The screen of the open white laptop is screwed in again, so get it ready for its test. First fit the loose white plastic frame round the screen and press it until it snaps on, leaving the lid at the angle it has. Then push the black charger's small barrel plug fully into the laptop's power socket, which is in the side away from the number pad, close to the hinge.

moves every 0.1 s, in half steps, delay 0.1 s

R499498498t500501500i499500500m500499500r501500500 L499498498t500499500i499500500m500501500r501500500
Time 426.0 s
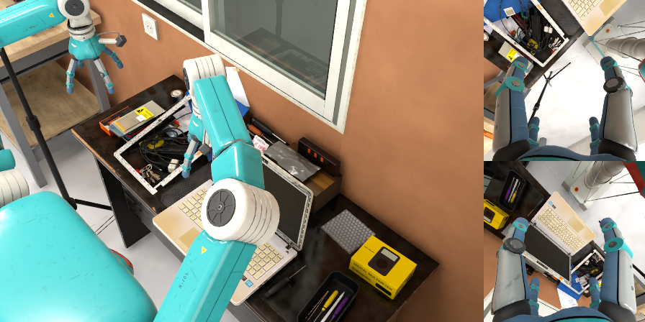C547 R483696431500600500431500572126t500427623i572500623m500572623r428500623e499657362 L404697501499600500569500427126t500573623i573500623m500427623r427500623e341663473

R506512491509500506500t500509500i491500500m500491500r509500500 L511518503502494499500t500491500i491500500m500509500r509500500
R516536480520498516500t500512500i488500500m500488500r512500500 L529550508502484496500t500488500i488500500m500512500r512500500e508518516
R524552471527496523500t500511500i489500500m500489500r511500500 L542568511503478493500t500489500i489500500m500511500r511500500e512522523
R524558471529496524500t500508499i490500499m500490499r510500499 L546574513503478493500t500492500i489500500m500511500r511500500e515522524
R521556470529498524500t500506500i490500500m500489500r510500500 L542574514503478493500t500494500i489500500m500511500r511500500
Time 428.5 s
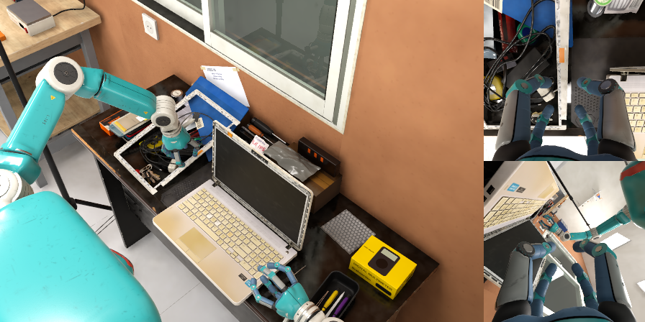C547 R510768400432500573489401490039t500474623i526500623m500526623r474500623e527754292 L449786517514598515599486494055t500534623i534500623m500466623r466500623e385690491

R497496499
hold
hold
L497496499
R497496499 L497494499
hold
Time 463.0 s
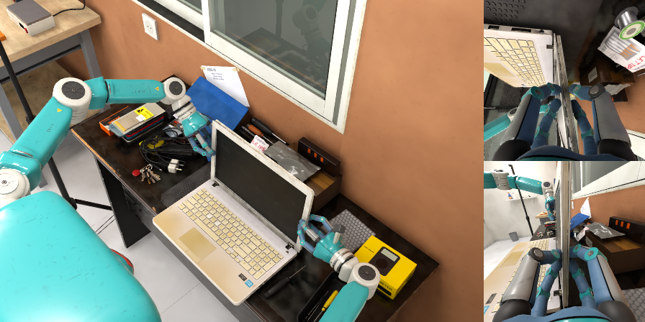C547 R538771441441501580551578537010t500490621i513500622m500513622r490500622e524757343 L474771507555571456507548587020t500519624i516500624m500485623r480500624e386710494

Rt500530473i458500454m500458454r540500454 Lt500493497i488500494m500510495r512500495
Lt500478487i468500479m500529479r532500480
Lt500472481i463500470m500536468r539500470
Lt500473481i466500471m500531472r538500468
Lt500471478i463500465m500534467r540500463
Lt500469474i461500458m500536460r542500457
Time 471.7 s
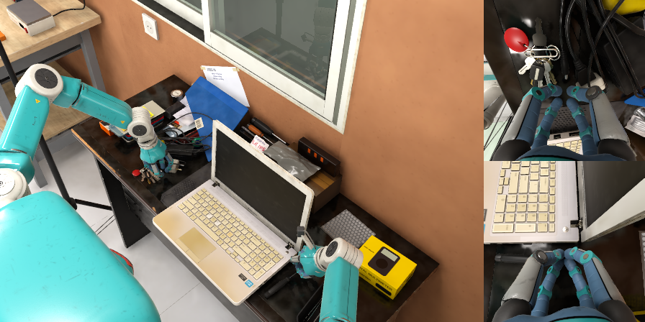C547 R536797426460582542591541506004t500491623i509500624m500509623r491500624e535741336 L430799514517599501503499600016t500515623i514500623m500486623r485500623e368700495

hold
hold
Lt500499500i499500500r501500500
L500498500
L500504500
L501512502
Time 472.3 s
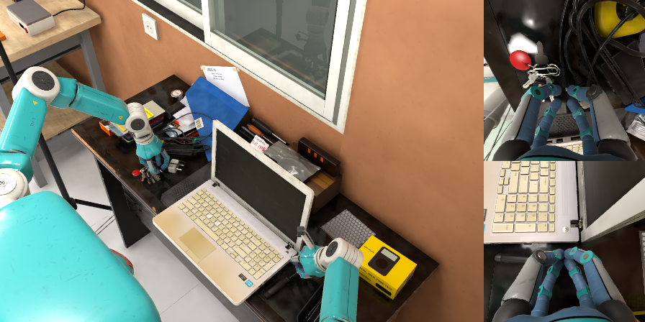C547 R536797426460582542591541506004t500491623i509500624m500509623r491500624e535741336 L427800517516599498505501600017t500515623i515500623m500485623r485500623e366701495

L501512502
L501508502
L500504500
L500502500
hold
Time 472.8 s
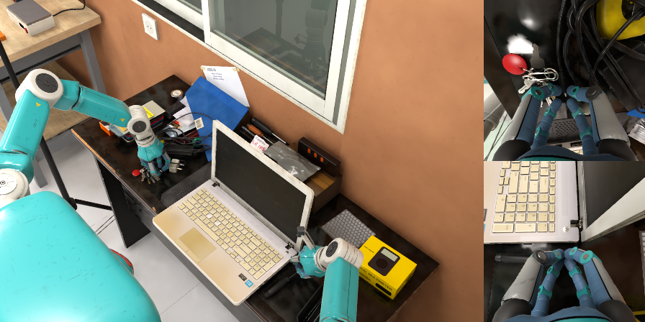C547 R536797426460582542591541506004t500491623i509500624m500509623r491500624e535741336 L427803518516599498505501600017t500515623i515500623m500485623r486500623e367703495

hold
Lt500496500i496500500m500504500r503500500
Lt500495500i495500500m500505500r504500500
Lt500495500i495500500m500505500r504500500
Lt500495500i499500500m500505500r504500501
Lt500494500i500500499m500505500r504500500
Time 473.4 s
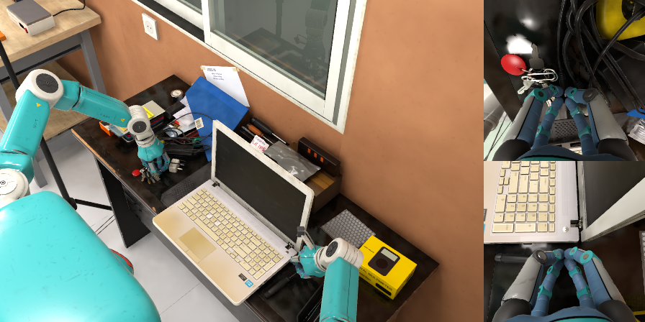C547 R536797426460582542591541506004t500491623i509500624m500509623r491500624e535741336 L427803518516599498505501600009t500511624i512500624m500489623r489500623e367704495

Lt500499499m500506500r505500500
Lm500506500r506500500
Lt500494497i494500497m500505497r505500497
Lt500487494i485500492m500513491r513500491
Lt500482491i477500487m500520485r520500485
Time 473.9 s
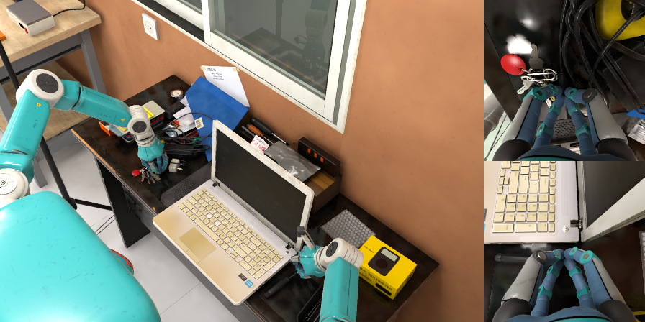C547 R536797426460582542591541506004t500491623i509500624m500509623r491500624e535741336 L427803518516599499505501600003t500510624i513500624m500493624r493500624e367704495

Lt500481488i475500484m500521484r522500484
Lr521500485
Lm500519486
hold
hold
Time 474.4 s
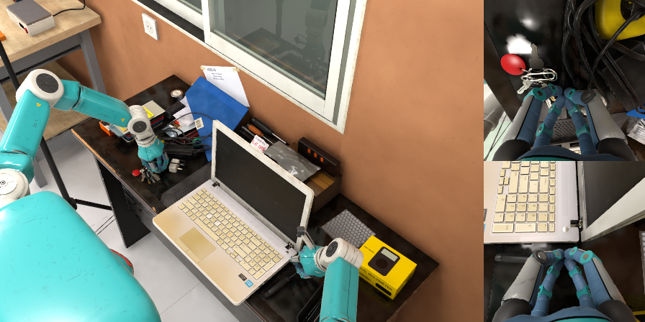C547 R536797426460582542591541506004t500491623i509500624m500509623r491500624e535741336 L427803518516599499505501600000t500509624i514500624m500496621r494500622e367704495

L500500496500498500500
L501500494500496500500
L505500490501494497500
L508500486502492496500
L510500486502492496500
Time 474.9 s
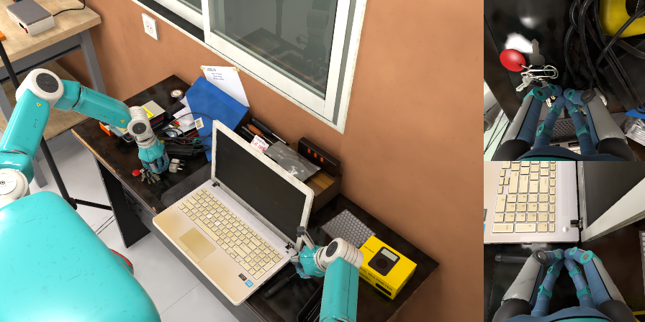C547 R536797426460582542591541506004t500491623i509500624m500509623r491500624e535741336 L428803517518598501500499600000t500508623i514500624m500496621r494500622e367703495

L513500487501492497500
L513500487502492499500
L511500488500494500500
hold
hold
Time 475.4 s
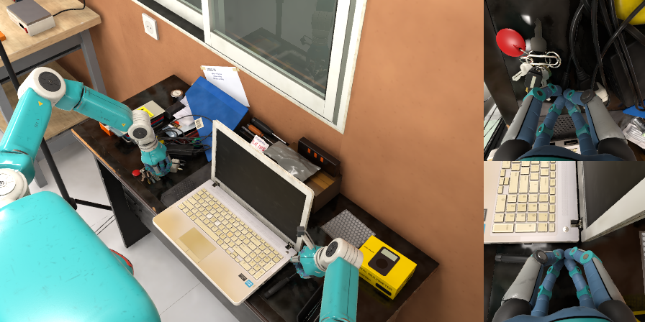C547 R536797426460582542591541506004t500491623i509500624m500509623r491500624e535741336 L431803515518598502495498600000t500507623i514500624m500496621r494500622e369702495

hold
L507500493500496500500
L513500487500492500500
L515500483499492498500
L514500482499492498500
L516500480500490500500
